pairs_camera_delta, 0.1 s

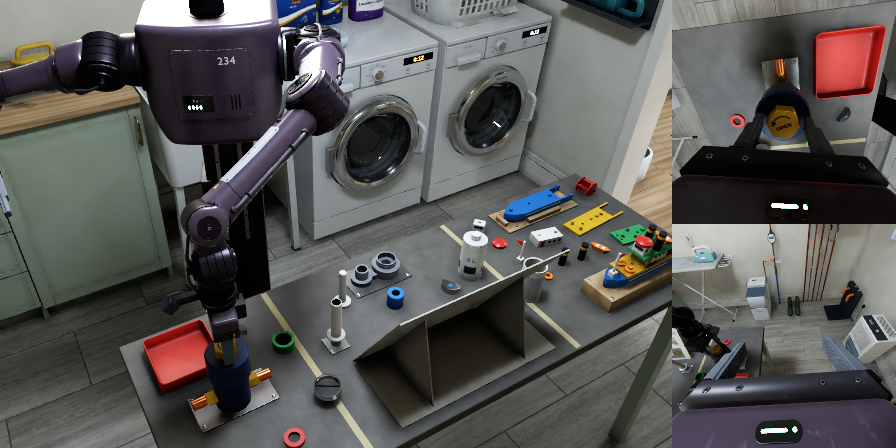R -594 -6 1016, 43 87 -25, -86 31 -41, 110. L -211 232 1213, -1 78 62, -32 -59 74, 58. Base. Camera 1107, 1 -78 -62

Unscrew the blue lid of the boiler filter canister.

R: position x=+0 y=+0 z=+0 | L: position x=+1 y=+0 z=+0 rotation rx=-0.3 ry=+19.9 rz=+15.9 | base forward=+0 left=+0 turn_left=+0.0
